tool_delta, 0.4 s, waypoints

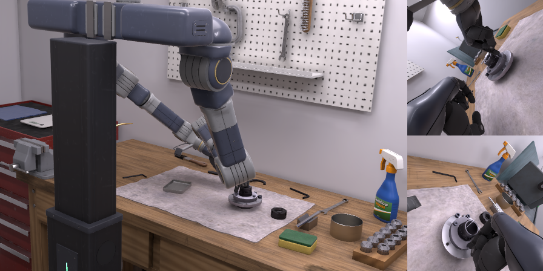R 136 613 1627, 0 100 1, 99 0 -16, 0, tips 21 44 80, 18 45 124, 6 43 74, -10 40 66, -22 39 60. L 125 620 1787, 51 86 -1, -67 41 62, 8, tips 17 -31 106, 18 -64 107, 7 -44 74, -10 -40 66, -21 -39 59. Base. Camera 677, 1 26 97, 100 -4 0

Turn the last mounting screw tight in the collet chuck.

R499499493501499464500t500500500i498507502m500500500r500500500l500500500 L499500501500500500501t500500500i500500500m500500500r500500500l500500500 B500500500
